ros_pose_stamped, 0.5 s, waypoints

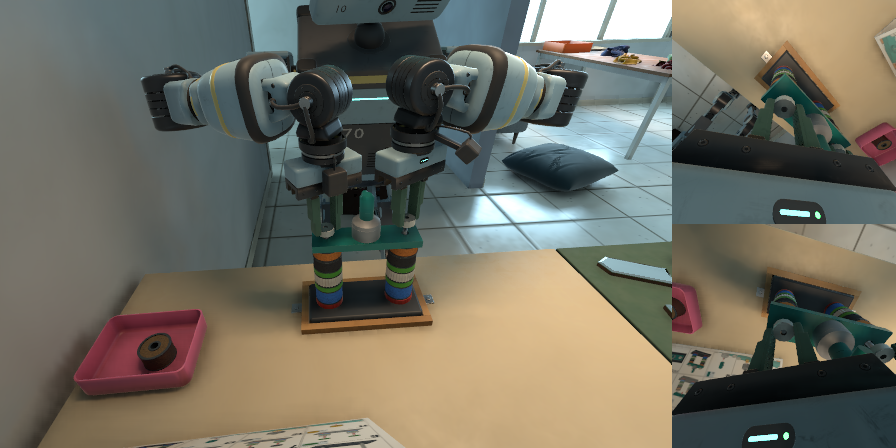R 541 -120 205, 0 -1 -100, -46 89 -1, 27. L 535 18 213, 2 1 -100, 55 -83 0, 27. Base. Camera 996 -117 511, -83 3 -56, 5 100 -2
right_pose: {position: {x: 0.5406, y: -0.1203, z: 0.2052}, orientation: {x: 0.235, y: -0.972, z: 0.004, w: 0.001}}
right_gripper: {position: 0.0267}
left_pose: {position: {x: 0.5349, y: 0.0177, z: 0.2132}, orientation: {x: -0.957, y: -0.289, z: -0.010, w: 0.002}}
left_gripper: {position: 0.0267}
base: {forward: 0.0000, left: 0.0000, turn_left: 0.000}

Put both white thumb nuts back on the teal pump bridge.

right_pose: {position: {x: 0.5404, y: -0.1199, z: 0.2043}, orientation: {x: 0.235, y: -0.972, z: 0.002, w: 0.002}}
right_gripper: {position: 0.0180}
left_pose: {position: {x: 0.5343, y: 0.0182, z: 0.2088}, orientation: {x: -0.957, y: -0.289, z: -0.010, w: 0.002}}
left_gripper: {position: 0.0181}
